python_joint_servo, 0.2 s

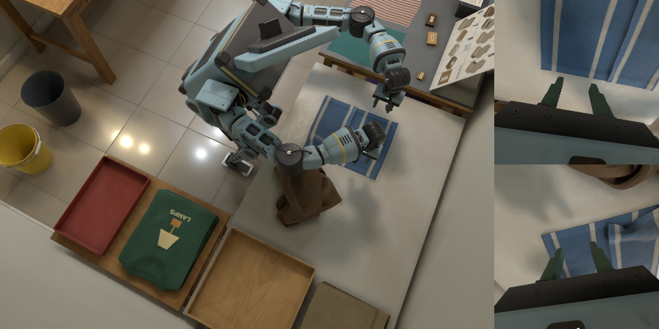R joints 131 22 -91 71 95 -94 -41, 625 -137 104, 1 0 -100, -100 0 -1, 49. L joints 131 19 -90 69 -85 94 -40, 624 118 108, 1 0 -100, -100 0 -1, 49. Torso joints 296. Base. Camera 548 -854 1543, -20 31 -93, 89 46 -4
right.servo_j([2.290, 0.379, -1.587, 1.233, 1.662, -1.637, -0.714])
right.gripper.move(0.049)
left.servo_j([2.288, 0.339, -1.571, 1.213, -1.482, 1.644, -0.699])
left.gripper.move(0.049)
torso.move(0.296)
base.move(0.000, 0.000, 0.000)

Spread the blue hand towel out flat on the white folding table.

right.servo_j([2.286, 0.385, -1.581, 1.256, 1.665, -1.631, -0.696])
